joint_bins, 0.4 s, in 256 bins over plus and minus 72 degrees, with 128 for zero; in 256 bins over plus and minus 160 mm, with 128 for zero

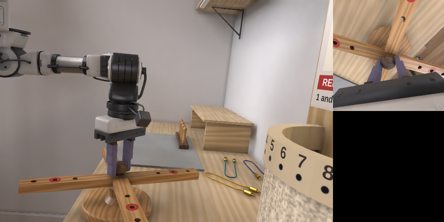R joints 24 92 91 88 88 90 -42, 454 -525 102, 1 0 -100, -94 -34 -1, 33. Torso joints 632. Base. Camera 247 -1034 331, 53 83 -16, 85 -52 9

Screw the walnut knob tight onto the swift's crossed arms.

128 128 128 128 128 128 211 58 128 128 128 128
